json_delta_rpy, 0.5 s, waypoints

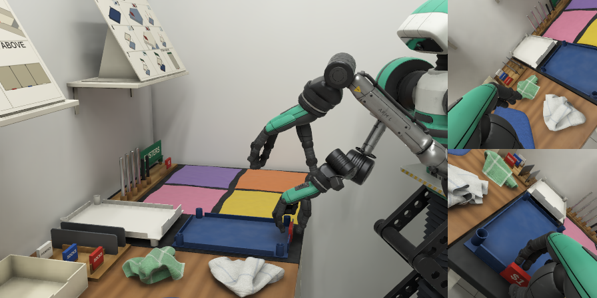R 464 27 42, 11 -2 -99, 97 -22 11, 28, tips 15 25 124, 24 68 126, 6 68 125, -10 41 64, -21 39 58. L 554 288 299, -1 -1 -100, -76 64 0, 96, tips 15 12 123, 21 -106 124, 4 -106 125, -13 -107 122, -28 -104 102. Base. Camera 788 1126 556, -12 -96 -25, -99 13 0

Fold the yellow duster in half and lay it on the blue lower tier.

{"right": {"position": {"x": 0.2, "y": -0.2, "z": 20.6}, "grip": 0.32, "thumb": {"thumb_x": 0.0, "thumb_y": -1.2, "thumb_z": 0.0}, "index": {"index_x": -0.8, "index_y": 1.0, "index_z": 0.0}, "middle": {"middle_x": 0.0, "middle_y": 1.5, "middle_z": 0.0}, "ring": {"ring_x": -0.1, "ring_y": 0.2, "ring_z": 1.0}, "little": {"little_x": 0.5, "little_y": 0.1, "little_z": 0.8}}, "left": {"position": {"x": 0.1, "y": -0.1, "z": 0.2}, "rotation": {"roll": -0.1, "pitch": -0.2, "yaw": 0.0}}, "base": {"forward": -0.3, "left": 0.1, "turn_left": 0.0}}
